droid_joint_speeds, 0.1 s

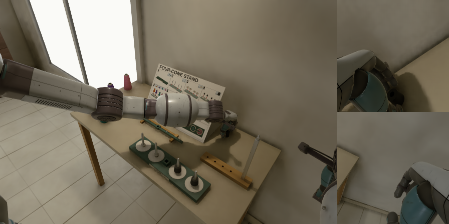R joints 88 68 -79 90 66 -49 28, 776 -497 242, -1 -1 -100, 100 0 -1, 20, tips 24 30 133, 25 87 135, 9 54 93. L joints 68 -1 -48 43 -1 -54 55, 953 -36 29, 14 3 -99, -98 -16 -14, 41, tips 21 -28 153, 33 -88 154, 9 -90 154. Torso joints 520. Base. Camera 204 -492 789, 49 62 -61, 79 -61 1

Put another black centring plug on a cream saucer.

[0.01, 0.00, 0.01, 0.01, 0.00, -0.01, 0.00, 0.83, 0.000, 0.000, 0.000, 0.000, 0.000, 0.000, 0.000, 0.000, 0.000, 0.01, 0.00, -0.01, 0.00, 0.01, 0.00, 0.00, 0.68, 0.000, 0.015, 0.004, 0.009, -0.005, 0.005, 0.000, 0.000, 0.000, -0.003, 0.000, 0.000, 0.00]
